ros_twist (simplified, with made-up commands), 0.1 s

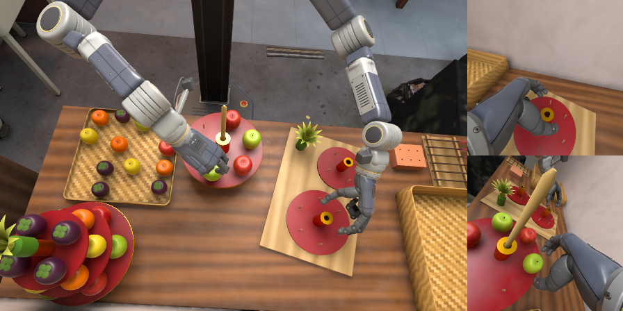R 589 49 176, 0 0 -100, 39 92 0, 57, tips 14 8 124, 24 81 125, 7 80 125, -10 43 56, -22 41 51. L 694 398 122, 33 -55 -77, -86 -51 0, 70, tips 15 -4 125, 24 -89 126, 7 -89 125, -10 -41 66, -22 -39 60. Base. Camera 820 94 809, -37 3 -93, -6 100 6

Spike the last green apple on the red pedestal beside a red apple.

right_twist: {linear: {x: -0.089, y: -0.182, z: 0.000}, angular: {x: -0.01, y: -0.01, z: -0.57}}
right_gripper: {position: 0.085}
right_thumb: {thumb_x: 0.000, thumb_y: 0.000, thumb_z: 0.000}
right_index: {index_x: 0.000, index_y: 0.000, index_z: 0.000}
right_middle: {middle_x: 0.000, middle_y: 0.010, middle_z: 0.001}
right_ring: {ring_x: 0.000, ring_y: -0.005, ring_z: 0.038}
right_little: {little_x: 0.010, little_y: -0.013, little_z: 0.037}
left_twist: {linear: {x: 0.000, y: 0.000, z: 0.000}, angular: {x: 0.00, y: 0.00, z: 0.00}}
left_gripper: {position: 0.069}
left_thumb: {thumb_x: 0.000, thumb_y: 0.000, thumb_z: 0.000}
left_index: {index_x: 0.000, index_y: 0.000, index_z: 0.000}
left_middle: {middle_x: 0.000, middle_y: 0.000, middle_z: 0.000}
left_ring: {ring_x: 0.000, ring_y: 0.000, ring_z: 0.000}
left_little: {little_x: 0.000, little_y: 0.000, little_z: 0.000}
cmd_vel: {linear: {x: 0.000, y: 0.000}, angular: {z: 0.00}}
